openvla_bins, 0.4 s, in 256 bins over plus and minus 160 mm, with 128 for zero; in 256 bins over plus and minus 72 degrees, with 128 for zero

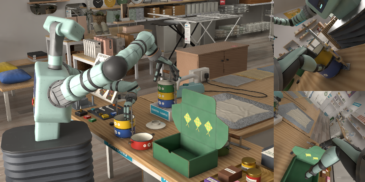R 129 -56 1713, 3 96 29, 96 -11 25, 81, tips 13 -10 103, 18 89 104, 3 90 105. L -55 149 2066, -4 99 -10, 12 10 99, 0, tips 13 -33 105, 18 -46 105, 4 -47 106. Base. Camera 812, -4 -96 -29

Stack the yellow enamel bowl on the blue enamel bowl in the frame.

128 128 128 128 128 128 255 128 128 128 128 128 128 128 128 128 128 133 129 129 128 128 12 127 137 130 128 123 129 128 123 130 128 128 128
